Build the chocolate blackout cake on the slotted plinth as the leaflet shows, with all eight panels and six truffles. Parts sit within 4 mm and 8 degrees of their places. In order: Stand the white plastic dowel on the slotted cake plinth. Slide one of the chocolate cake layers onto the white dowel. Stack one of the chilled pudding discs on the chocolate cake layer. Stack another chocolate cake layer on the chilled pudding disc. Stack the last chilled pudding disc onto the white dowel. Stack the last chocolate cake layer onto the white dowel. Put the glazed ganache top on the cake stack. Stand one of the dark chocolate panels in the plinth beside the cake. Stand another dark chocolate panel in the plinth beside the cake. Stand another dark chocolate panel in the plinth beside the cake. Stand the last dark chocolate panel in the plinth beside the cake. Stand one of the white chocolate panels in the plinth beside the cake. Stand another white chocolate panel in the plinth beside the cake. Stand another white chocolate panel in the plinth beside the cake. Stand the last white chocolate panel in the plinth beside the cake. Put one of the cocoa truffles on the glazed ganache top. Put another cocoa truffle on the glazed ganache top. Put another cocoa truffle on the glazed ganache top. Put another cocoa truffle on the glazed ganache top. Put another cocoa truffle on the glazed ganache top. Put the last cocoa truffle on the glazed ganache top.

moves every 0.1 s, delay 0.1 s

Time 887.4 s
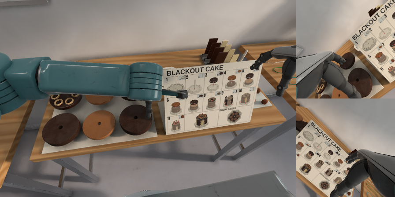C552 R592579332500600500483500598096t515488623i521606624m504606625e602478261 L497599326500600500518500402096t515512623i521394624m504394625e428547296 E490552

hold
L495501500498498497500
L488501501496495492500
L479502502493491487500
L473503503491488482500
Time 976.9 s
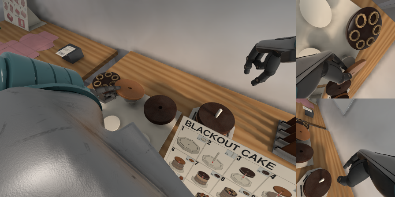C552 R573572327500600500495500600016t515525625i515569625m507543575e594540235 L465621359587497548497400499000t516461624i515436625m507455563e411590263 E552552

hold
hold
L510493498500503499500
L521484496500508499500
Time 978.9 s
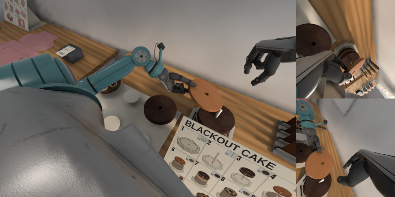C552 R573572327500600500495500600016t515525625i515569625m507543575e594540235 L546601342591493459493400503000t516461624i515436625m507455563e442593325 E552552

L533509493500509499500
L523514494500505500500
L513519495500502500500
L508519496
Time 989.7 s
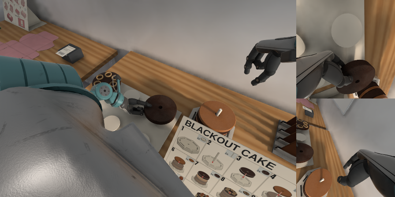C552 R573572327500600500495500600016t515525625i515569625m507543575e594540235 L499638344599512498512401500010t515470624i515432625m507457572e415595285 E552552

Lt501491498m500500497
Li501509498m500500497
Lm500500497
L500498500m500500497
L500491500500500499500
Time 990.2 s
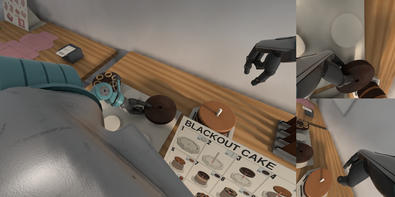C552 R573572327500600500495500600016t515525625i515569625m507543575e594540235 L499637344599512498512401500008t516468624i515433625m507457567e415595285 E552552

L499482500t500494498i501508498m500500497
L499478500500500498500
L500477500m500500497
L500477500500500498500i501507499m500499498
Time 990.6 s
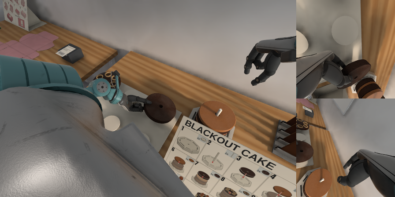C552 R573572327500600500495500600016t515525625i515569625m507543575e594540235 L499628344599511498511401500009t515469624i515433625m507457564e412593285 E552552

L500477500500500497500
L499477500m500499499
L500480500500501498500
L500487500
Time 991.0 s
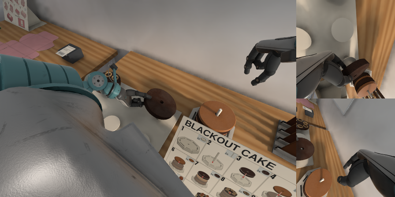C552 R573572327500600500495500600016t515525625i515569625m507543575e594540235 L499620344600508498508400500010t515469624i515432625m507455563e410591286 E552552

hold
L500499500500500499500
hold
L502498500
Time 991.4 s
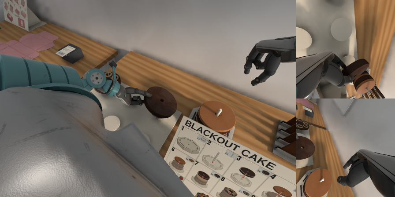C552 R573572327500600500495500600016t515525625i515569625m507543575e594540235 L499619344600508498508400500010t515469624i515432625m507455563e410591286 E552552

L509490500500503499500
L518481499500506499500
L528471499500509498500
L535465498500511498500
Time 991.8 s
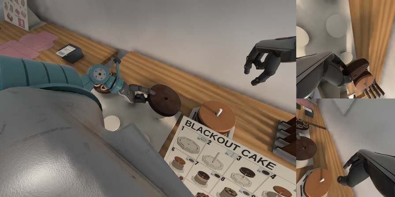C552 R573572327500600500495500600016t515525625i515569625m507543575e594540235 L508610343599506488506400500010t515469624i515432625m507455563e412591294 E552552

L543467498500513498500
L548474498500513499500
L552483498499513499500
L554491497499513498500
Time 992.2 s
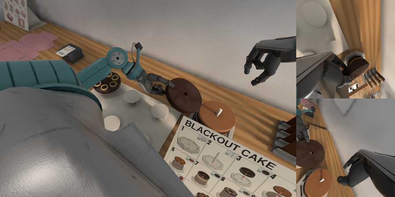C552 R573572327500600500495500600016t515525625i515569625m507543575e594540235 L526601342596505472505400499010t515468624i515432625m507455563e423590315 E552552

L555497497500513498500
L555500497500512498500
L552501497500511499500
L546503496500510499500
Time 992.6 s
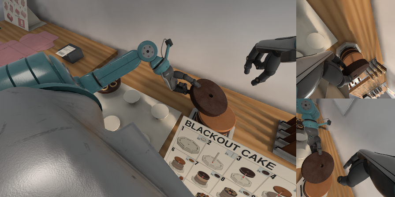C552 R573572327500600500495500600016t515525625i515569625m507543575e594540235 L548600340589503455503400499010t515469624i515432625m507455563e443591328 E552552

L535509496500507499500
L525515496499504499500
L515519496
L509520496500500499500
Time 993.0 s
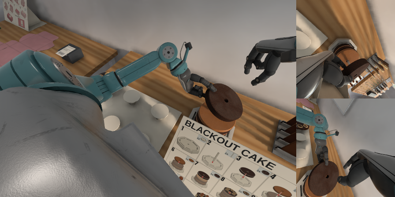C552 R573572327500600500495500600016t515525625i515569625m507543575e594540235 L560607338585502448502400499010t515469624i515432625m507455563e456593329 E552552

L503514497
hold
hold
hold
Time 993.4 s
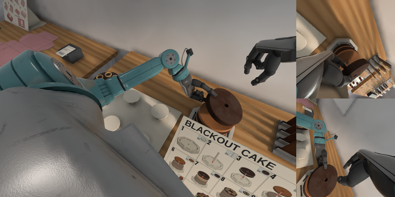C552 R573572327500600500495500600016t515525625i515569625m507543575e594540235 L560609338586502448502400499010t515468624i515432625m507455563e456595328 E552552

L501503500
L501506500499500499500
L500508499499500498500
L499508499499500498500
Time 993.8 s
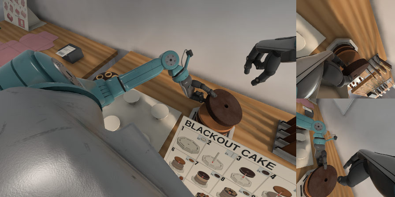C552 R573572327500600500495500600016t515525625i515569625m507543575e594540235 L560611338586501448501400500010t515469624i515432625m507455563e456595327 E552552

L498509500498500497500
L497509501497499495500
L496510502496500494500
L495509502497500495500
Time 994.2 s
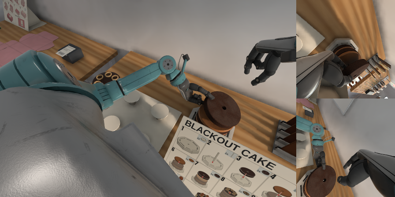C552 R573572327500600500495500600016t515525625i515569625m507543575e594540235 L559615338585494448495400503010t515469624i515432625m507455563e455597324 E552552

L497507501500500499500
L499504500503500504500
L501502500505500508500
L501501500506500510500
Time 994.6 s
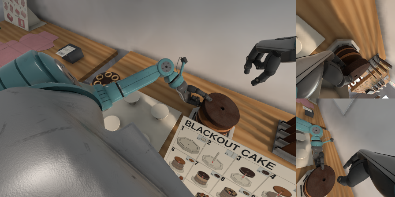C552 R573572327500600500495500600016t515525625i515569625m507543575e594540235 L559617338586499448499400500009t515468623i515432625m507455563e455597325 E552552

L501501499506500511500
L502501498506500511500
L502500499505500509500
L502500499504500507500
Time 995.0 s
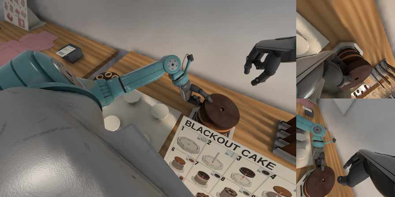C552 R573572327500600500495500600016t515525625i515569625m507543575e594540235 L560618338585516449514401492008t515467623i515433625m507455563e457594328 E552552

L501501499503500504500
hold
L500500499500500501500
hold
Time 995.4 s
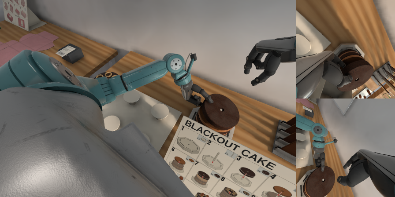C552 R573572327500600500495500600016t515525625i515569625m507543575e594540235 L560619337584521450518402490008t515467623i515433625m507455563e458594329 E552552

hold
L502500500502500504500t501496499i501507498
L503499499505500507500t500499500i500502500
L504498497507500511500t500501500i500499500
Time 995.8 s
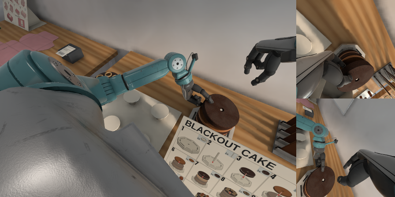C552 R573572327500600500495500600016t515525625i515569625m507543575e594540235 L560619337583527450523404486008t515468623i515432625m507455563e460593330 E552552

L505498496507500513500t500501500i500498500
L505497497506500511500t500502500i500498500
L504498498505501508500t500503500i500499500
L502499499503500505500t500508501i500496500m500500502
